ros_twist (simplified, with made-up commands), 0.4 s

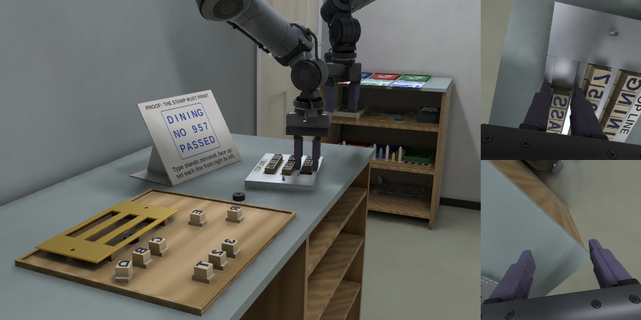R 249 -309 113, 0 0 -100, -59 -81 0, 74. L 238 29 34, 0 0 -100, 98 19 0, 29. Base. Camera -116 1145 382, 41 -87 -28, -91 -42 -1

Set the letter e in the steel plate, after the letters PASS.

right_twist: {linear: {x: 0.000, y: 0.000, z: 0.000}, angular: {x: 0.00, y: 0.00, z: 0.00}}
right_gripper: {position: 0.074}
left_twist: {linear: {x: 0.005, y: 0.012, z: 0.046}, angular: {x: 0.00, y: 0.00, z: 0.00}}
left_gripper: {position: 0.029}
cmd_vel: {linear: {x: 0.000, y: 0.000}, angular: {z: 0.000}}
